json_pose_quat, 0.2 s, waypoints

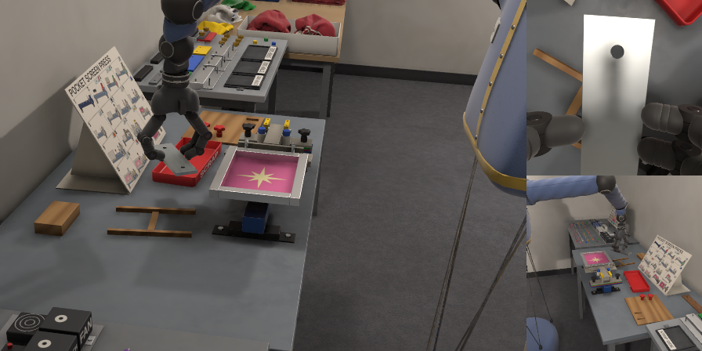R 815 -129 142, 2 1 -100, -84 -55 -2, 43, tips 0 -35 160, 15 30 160, -15 30 161. Base. Camera 487 1346 801, 7 -90 -42, -99 -10 5
{"arm": {"position": [0.815, -0.129, 0.142], "rotation": [0.009, -0.879, 0.476, -0.005], "gripper": 0.043, "thumb": [0.000, -0.035, 0.160], "index": [0.015, 0.030, 0.160], "middle": [-0.015, 0.030, 0.161]}, "base": [0.000, 0.000, 0.000]}

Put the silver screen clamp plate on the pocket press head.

{"arm": {"position": [0.766, -0.168, 0.150], "rotation": [0.007, -0.927, 0.375, 0.000], "gripper": 0.028, "thumb": [0.000, -0.013, 0.148], "index": [0.015, 0.013, 0.153], "middle": [-0.015, 0.013, 0.153]}}
